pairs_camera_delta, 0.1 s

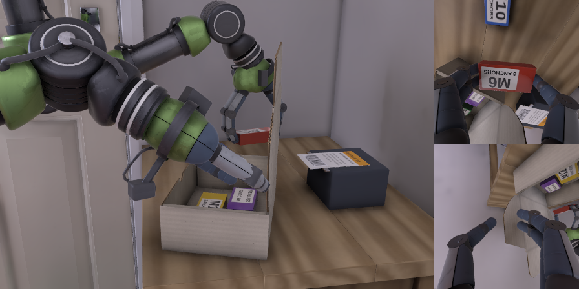R 33 37 544, 64 44 63, -58 -27 77, 34, tips 0 -26 146, 12 25 147, -12 25 147. L 78 -26 929, 2 96 28, 93 -12 36, 83, tips 0 50 145, 12 -50 146, -12 -49 146. Base. Camera 377, 0 -95 -33

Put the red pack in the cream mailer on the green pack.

R: position x=+0 y=+0 z=+0 grip=-1 thumb thumb_x=+0 thumb_y=+0 thumb_z=+0 index index_x=+0 index_y=-1 index_z=-1 middle middle_x=+0 middle_y=-1 middle_z=+0 | L: position x=-44 y=+0 z=-58 rotation rx=-1.0 ry=+6.3 rz=+1.7 grip=-15 thumb thumb_x=+0 thumb_y=-11 thumb_z=+0 index index_x=+0 index_y=+9 index_z=+0 middle middle_x=+0 middle_y=+9 middle_z=+0 | base forward=+0 left=+0 turn_left=+0.0
